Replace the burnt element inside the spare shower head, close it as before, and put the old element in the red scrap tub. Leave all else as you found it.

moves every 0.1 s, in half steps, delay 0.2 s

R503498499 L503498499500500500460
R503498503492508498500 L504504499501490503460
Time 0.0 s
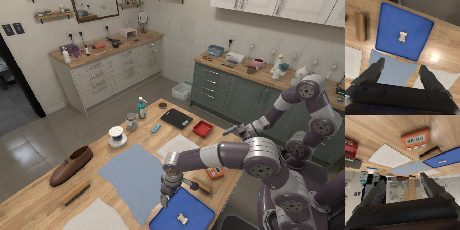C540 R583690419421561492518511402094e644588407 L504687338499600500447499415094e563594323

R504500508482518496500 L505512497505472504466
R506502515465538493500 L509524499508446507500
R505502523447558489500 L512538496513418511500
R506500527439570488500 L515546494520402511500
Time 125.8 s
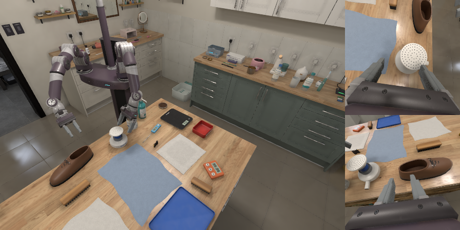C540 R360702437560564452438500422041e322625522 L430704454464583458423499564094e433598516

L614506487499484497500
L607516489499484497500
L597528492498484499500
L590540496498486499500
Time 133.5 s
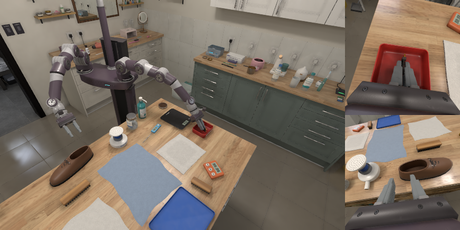C540 R360702437560565452438500422041e322625522 L564732487550575455433500425009e484647535

hold
hold
hold
L497494503
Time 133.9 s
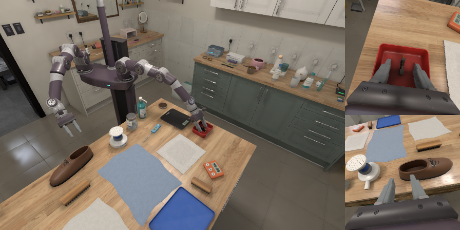C540 R360702437560565452438500422041e322625522 L564732487549575456433500425060e484647535

L496486505
L494472506
L491452510
L486436512
L478426516
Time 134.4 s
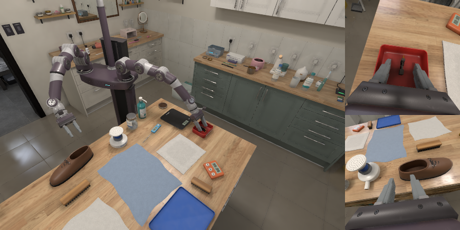C540 R360702436560565452438500422041e322625522 L564729488549575456433500425060e484644536

L469424517
L455422523
L443422527500500500500
L436424529
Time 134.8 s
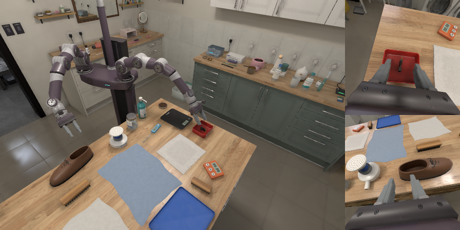C540 R360702437560565452438500422041e322625522 L560715490550574456434500425060e481628537

L436428529
L448444523
L465464516
L482484509
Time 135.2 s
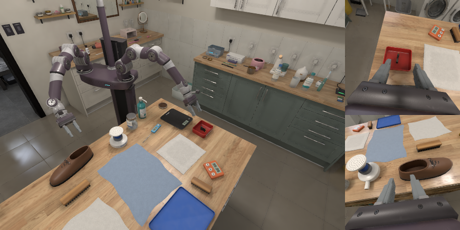C540 R360702437560564452438500422041e322625522 L548699496550574456434500425060e470609542

hold
hold
hold
hold
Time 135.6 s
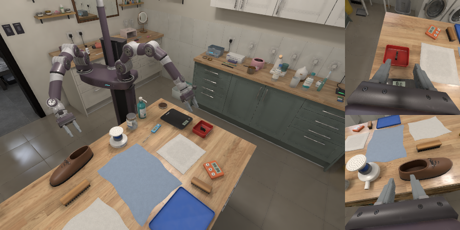C540 R360702437560565452438500422041e322625522 L544694498550575456434500425060e467604543

hold
hold
hold
hold
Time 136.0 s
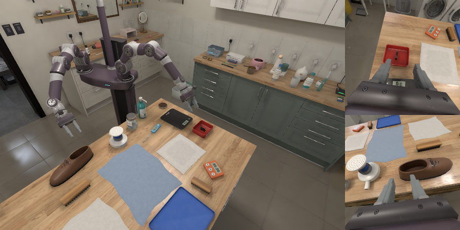C540 R360702437560564452438500422041e322625522 L544694498550575456434500425060e467604543

hold
hold
hold
hold
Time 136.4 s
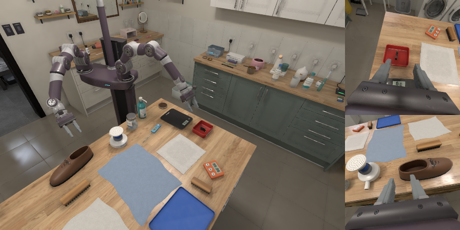C540 R360702437560565452438500422041e322625522 L544694498550575456433500425060e467604543

hold
hold
hold
hold
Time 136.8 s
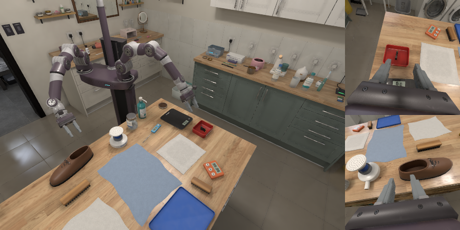C540 R360702437560565452438500422041e322625522 L544694498550575456433500425060e467604543

done
